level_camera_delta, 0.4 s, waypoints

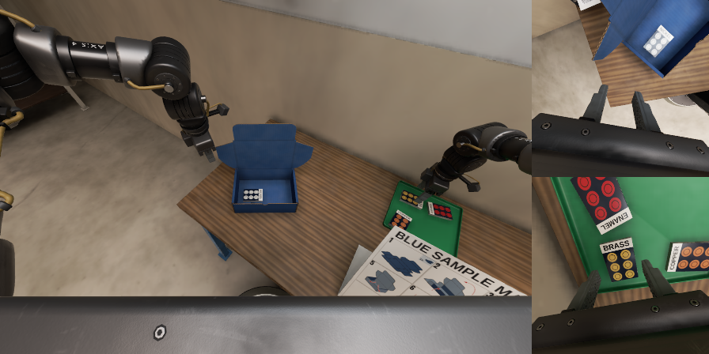R 600 653 396, 0 100 0, -53 0 -85, 65. L -181 459 428, 0 98 17, 43 16 -89, 39. Base. Head 0 54. Camera 715, 0 81 59, 100 0 0

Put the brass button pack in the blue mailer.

R500545500500501500500 L500500500 B500500500 E499500
